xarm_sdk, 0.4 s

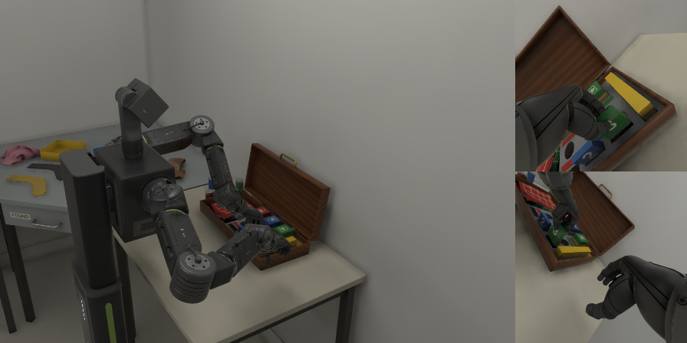R 371 -318 147, 19 9 -98, 89 41 21, 43, tips 12 12 104, 18 67 105, 3 68 105, -11 68 102, -24 69 92. L 441 -98 97, 5 -1 -100, -99 11 -5, 9, tips 12 -30 103, 17 -51 105, 4 -51 105, -11 -51 103, -23 -49 92. Base. Camera -394 -1358 1048, 50 75 -42, 84 -55 2
right.set_servo_cartesian([371.4, -317.5, 146.6, 168.0, 0.0, 114.8])
right.set_gripper_position(458)
right.move_thumb(12.2, 11.7, 104.3)
right.move_index(17.5, 67.4, 105.3)
right.move_middle(3.1, 67.9, 105.0)
right.move_ring(-10.8, 67.9, 102.2)
right.move_little(-23.5, 69.3, 91.5)
left.set_servo_cartesian([440.8, -98.0, 96.8, -177.1, -0.3, -96.2])
left.set_gripper_position(96)
left.move_thumb(12.4, -29.7, 103.3)
left.move_index(17.5, -51.4, 104.7)
left.move_middle(3.7, -51.4, 105.0)
left.move_ring(-10.8, -51.3, 102.9)
left.move_little(-23.4, -49.4, 91.9)
base.move(0.0, 0.0, 0.0)

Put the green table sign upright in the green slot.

right.set_servo_cartesian([371.4, -316.6, 146.8, 168.0, 0.0, 114.8])
right.set_gripper_position(461)
right.move_thumb(12.4, 12.0, 104.3)
right.move_index(17.5, 67.2, 105.3)
right.move_middle(3.2, 68.0, 105.0)
right.move_ring(-10.7, 67.4, 102.3)
left.set_servo_cartesian([440.8, -96.0, 96.4, -177.1, -0.3, -96.2])
left.set_gripper_position(0)
left.move_thumb(12.4, -43.1, 98.2)
left.move_index(16.9, -42.2, 102.0)
left.move_middle(3.8, -46.6, 103.0)
left.move_ring(-10.4, -49.0, 101.7)
left.move_little(-23.3, -49.4, 91.9)
base.move(0.0, -0.1, 0.0)
